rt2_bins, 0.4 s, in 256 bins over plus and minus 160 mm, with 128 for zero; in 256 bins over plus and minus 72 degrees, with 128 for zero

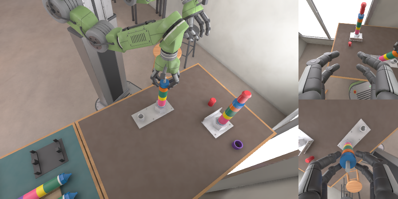R 464 -116 224, 0 0 -100, -92 -39 0, 33, tips 18 -24 146, 18 25 147, -18 24 147, -18 -25 147. L 467 156 309, 64 -18 -74, -28 -96 0, 44, tips 18 30 147, 18 -30 146, -18 -30 146, -18 30 147. Camera 670 -509 747, -33 45 -83, 80 60 1

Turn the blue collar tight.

0 128 128 128 128 128 171 207 128 131 128 128 124 128 128 124 128 128 133 128 128 128 128 128 128 128 165 128 128 128 128 128 128 128 128 128 128 128 128
